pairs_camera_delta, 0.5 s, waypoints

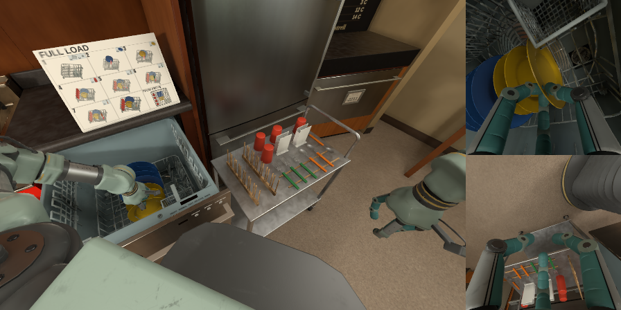R 402 187 473, 0 67 75, -94 -25 22, 34, tips 0 -25 146, 22 12 146, -21 12 147. L -398 204 780, -10 52 85, 50 76 -41, 2, tips 0 11 145, 7 -3 144, -7 -4 144. Base. Head 20 48. Camera 918, 0 -67 -74

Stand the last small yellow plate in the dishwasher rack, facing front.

R: position x=+0 y=+0 z=+0 grip=+1 thumb thumb_x=+0 thumb_y=+0 thumb_z=+0 index index_x=+0 index_y=+0 index_z=+1 middle middle_x=+0 middle_y=+0 middle_z=+0 | L: position x=+1 y=+0 z=+0 grip=+11 thumb thumb_x=+0 thumb_y=+6 thumb_z=+1 index index_x=+6 index_y=-3 index_z=+1 middle middle_x=-6 middle_y=-3 middle_z=+1 | base forward=+0 left=+0 turn_left=+0.0
